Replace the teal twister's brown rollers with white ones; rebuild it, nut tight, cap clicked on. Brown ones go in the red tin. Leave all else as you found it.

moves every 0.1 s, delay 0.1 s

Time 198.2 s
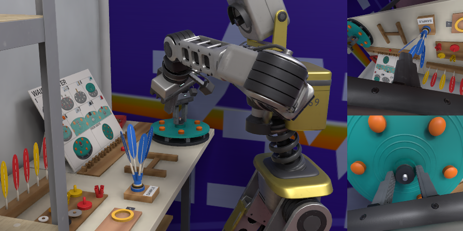C516 R506631672500600500434500425038e577561673 L496575517488582556429533437000e540536425

R500500500500501500462
hold
hold
hold
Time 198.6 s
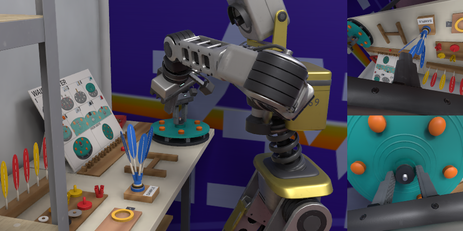C516 R506631672500600500433500426038e577561673 L496575517488582556429533437000e540536425

hold
hold
R500500500500503500500
R500500500500521500500e499502500
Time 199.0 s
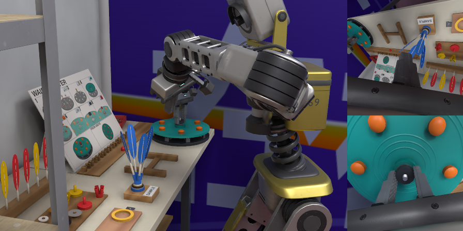C516 R506631672500600500432500426030e577561673 L496575517488582556429533437000e540536425

R500500500500541500500
R500500500500550500500e499503500
R500500500500552500500
R500500500500552500500e501506499
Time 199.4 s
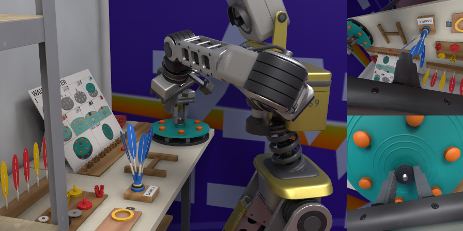C516 R506631672500600500403500477030e577561673 L496575517488582556429533437000e540537425

R500500500500552500500
R500500500500552500500
R500500500500552500500e500502500
R499500500500552500500
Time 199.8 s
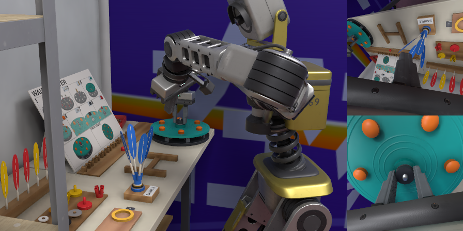C516 R506631672500600500415500553030e577563673 L496575517488582556429533437000e540536425

R499500500500552500500e502506499
R499500500500552500500
R500500500500552500500
R500500500500552500500e500503500
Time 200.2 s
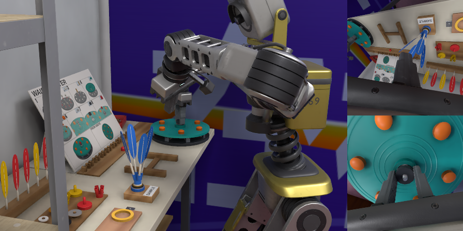C516 R507631672500600500477500597030e577564673 L496575518488582556429533437000e540535425

R499500500500552500500
R499500500500552500500e501504500
R499500500500552500500
R499500500500552500500e501506499
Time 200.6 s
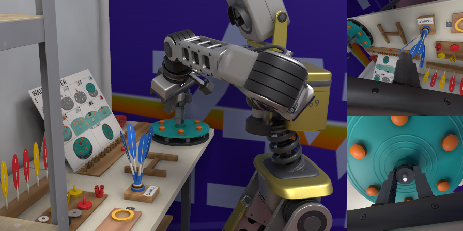C516 R507631672500600500553500585030e578565672 L496575517488582556429533437000e540536425

R500500500500552500500
R500500500500552500500e500505499
R500500500500552500500
R499500500500552500500e499503500
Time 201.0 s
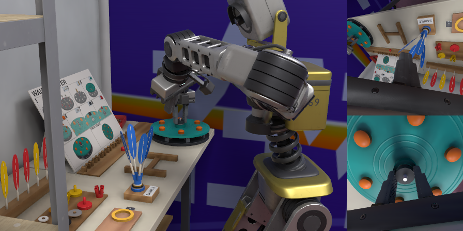C516 R506631672500600500597500523030e578567672 L496575517488582556429533437000e540536425

R499500500500552500500
R500500500500553500500e500505499
R500500500500550500500
R500500500500532500500
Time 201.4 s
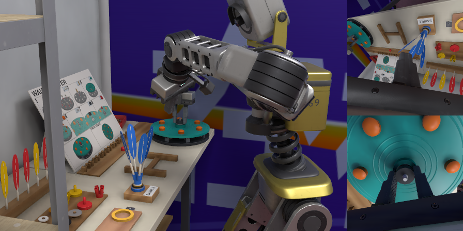C516 R506631672500600500586500449030e578569672 L496575517488582556429533437000e540536425

hold
hold
hold
R500500501500503500510
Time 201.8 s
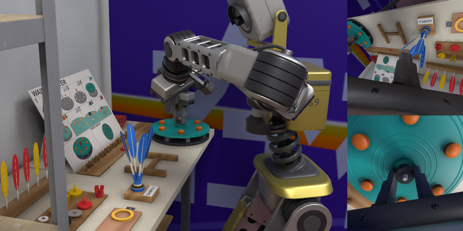C516 R506631672500600500577500436030e578568672 L496575517488582556429533437000e540536425

hold
hold
hold
hold
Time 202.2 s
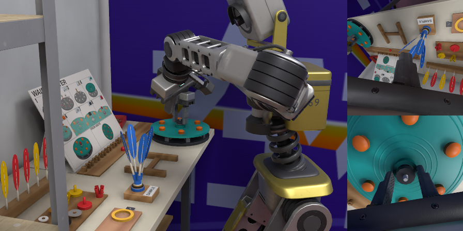C516 R506631673500600500575500434040e578568672 L496575517488582556429533437000e540536425

hold
R500489500e501504499
R499479499
R496476496
R490479491500499499500
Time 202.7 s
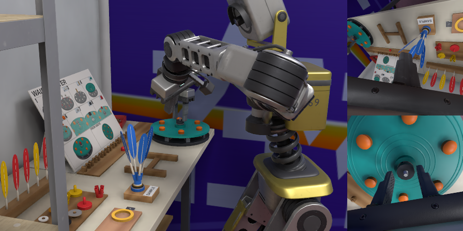C516 R506625672500600500575500434040e578569672 L496575517488582556429533437000e540536425

R478490481500496499500
R467503471500495500497
R460510465500495500500
R458511463500494500500
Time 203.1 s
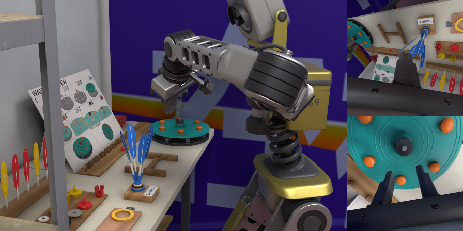C516 R495623663500600500578500438037e563565676 L496575517488582556429533437000e540536425

R458512463500494500500
R457512463499494501500
R457511463499494501500
R457511463500494501497
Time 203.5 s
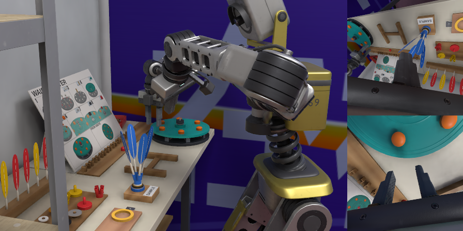C516 R476628646500600500584500445037e537559675 L496575518488582556429533437000e540536425

R458511463500494500500e443489480
R460511464500494500500e447490477
R468508471500495501500e460493479
R478506480500496501500
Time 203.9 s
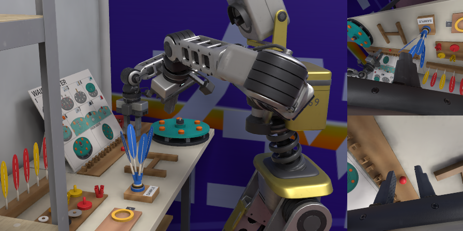C516 R458633631501600500588500453034e514555666 L496575517488582556429533437000e540536425

R488502490
hold
hold
hold
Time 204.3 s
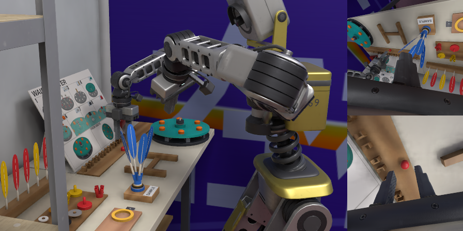C516 R454634627500600500589500455034e511555664 L496575517488582556429533437000e540536425

hold
R500512501500500500494
R499523501
R500524500
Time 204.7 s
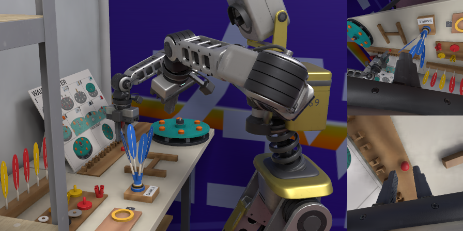C516 R454639627500600500589500455028e510557663 L496575517488582556429533437000e540536425

R500518500
R500510500
hold
hold
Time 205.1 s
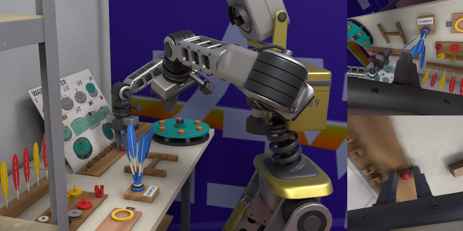C516 R454644627500600500589500455028e509559663 L496575517488582556429533437000e540536425

R500500500500500500472
hold
hold
hold
